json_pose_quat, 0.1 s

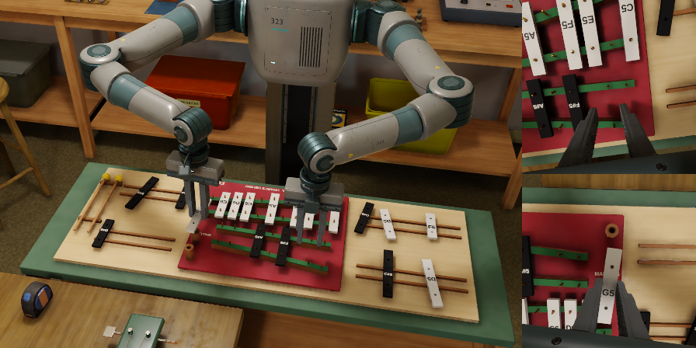R 637 -170 916, 1 0 -100, -12 -99 0, 21. L 671 112 911, 0 -1 -100, 0 100 -1, 35. Base. Camera 1650 160 1909, -76 -13 -64, -18 98 1
{"right": {"position": [0.637, -0.170, 0.916], "rotation": [0.001, 0.998, -0.062, 0.005], "gripper": 0.021}, "left": {"position": [0.671, 0.112, 0.911], "rotation": [0.002, -0.002, -1.000, 0.003], "gripper": 0.035}, "base": [0.000, 0.000, 0.000]}

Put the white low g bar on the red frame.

{"right": {"position": [0.597, -0.094, 0.917], "rotation": [-0.001, 0.999, -0.036, 0.000], "gripper": 0.000}, "left": {"position": [0.675, 0.177, 0.911]}}
